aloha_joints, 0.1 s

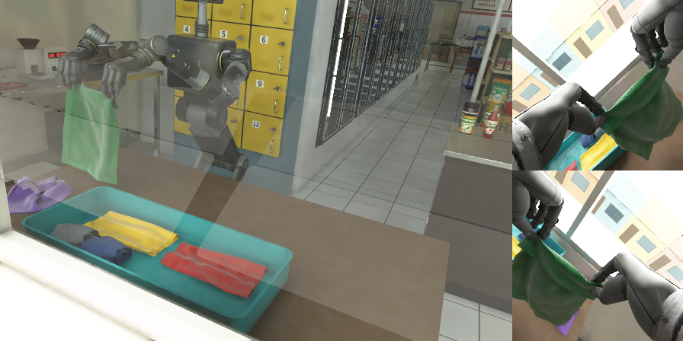R joints 89 17 -70 70 45 -61 41, 691 -27 1153, 35 9 -93, 90 23 36, 2, tips 14 35 125, 21 51 126, 8 53 127, -13 48 122, -28 49 110. L joints 73 21 -40 76 37 -70 20, 691 134 1152, 36 -9 -93, -90 23 -37, 2, tips 16 -34 124, 21 -51 126, 7 -52 127, -13 -47 121, -28 -49 110. Torso joints 331. Base. Camera 1634 1128 1463, -83 -40 -38, -46 88 9
[1.280, 0.369, -0.702, 1.331, 0.646, -1.219, 0.354, 0.02, 0.016, -0.034, 0.124, 0.021, -0.051, 0.126, 0.007, -0.052, 0.127, -0.013, -0.047, 0.121, -0.028, -0.049, 0.110, 1.553, 0.289, -1.213, 1.224, 0.782, -1.067, 0.722, 0.02, 0.014, 0.035, 0.125, 0.021, 0.051, 0.126, 0.008, 0.053, 0.127, -0.013, 0.048, 0.122, -0.028, 0.049, 0.110, 0.331, 0.000, 0.000, 0.000]

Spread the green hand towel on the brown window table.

[1.226, 0.381, -0.728, 1.362, 0.625, -1.197, 0.390, 0.00, 0.020, -0.072, 0.106, 0.019, -0.028, 0.115, 0.005, -0.040, 0.120, -0.013, -0.047, 0.121, -0.028, -0.049, 0.109, 1.497, 0.310, -1.220, 1.260, 0.758, -1.052, 0.741, 0.00, 0.019, 0.074, 0.105, 0.018, 0.029, 0.115, 0.005, 0.040, 0.120, -0.013, 0.048, 0.122, -0.027, 0.049, 0.110, 0.333, 0.000, 0.000, 0.000]
